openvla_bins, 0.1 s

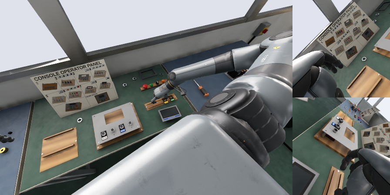R 87 22 730, -1 53 85, -97 20 -14, 26, tips 18 17 108, 27 76 109, 6 43 74, -13 40 67. L -528 204 378, 1 54 84, 12 83 -54, 85, tips 17 4 123, 28 -98 125, 6 -98 124, -13 -41 67. Base. Head -33 57. Camera 716, 0 -54 -84

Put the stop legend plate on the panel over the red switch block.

140 124 137 128 128 128 70 128 128 128 128 128 128 128 128 128 128 128 128 128 128 128 128 128 128 227 128 128 128 128 128 128 128 128 128 128 128 128 128 128 128 128 128
